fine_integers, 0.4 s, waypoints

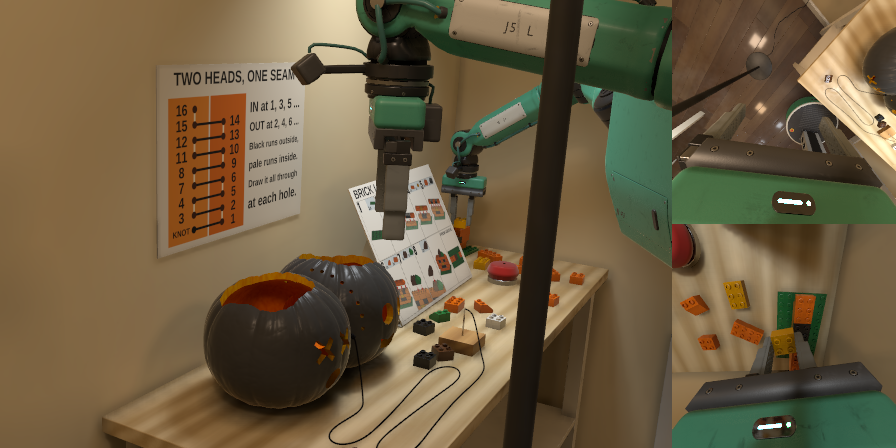R 260 -870 864, -1 -2 -100, 93 -37 0, 30. L 566 417 1164, 0 0 -100, 0 -100 0, 110. Base. Camera 636 1219 1345, -2 -97 -24, -100 1 5
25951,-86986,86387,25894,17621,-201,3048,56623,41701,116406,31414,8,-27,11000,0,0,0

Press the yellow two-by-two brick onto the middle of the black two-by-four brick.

27510,-90568,85454,27736,14416,-362,2057,56648,41694,116396,31397,8,-31,11000,2,7,-1
